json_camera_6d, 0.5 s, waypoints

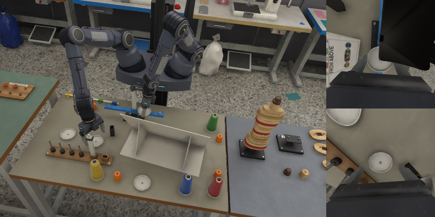R -360 150 1323, 5 77 63, 62 -52 59, 104. L -105 7 1438, -20 68 70, 15 -69 71, 77. Base. Camera 1099, 6 -71 -70
{"right": {"position": [-0.360, 0.150, 1.323], "rotation": [-0.783, -0.364, 0.504, 0.620, -0.522, 0.586], "gripper": 0.104}, "left": {"position": [-0.105, 0.007, 1.438], "rotation": [-0.970, -0.242, -0.036, 0.145, -0.689, 0.710], "gripper": 0.077}, "base": [0.000, 0.000, 0.000]}

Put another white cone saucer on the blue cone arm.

{"right": {"position": [-0.362, 0.169, 1.342], "rotation": [-0.783, -0.365, 0.504, 0.620, -0.522, 0.586], "gripper": 0.104}, "left": {"position": [-0.105, 0.006, 1.437], "rotation": [-0.970, -0.242, -0.037, 0.145, -0.689, 0.710], "gripper": 0.096}, "base": [0.000, 0.000, 0.000]}
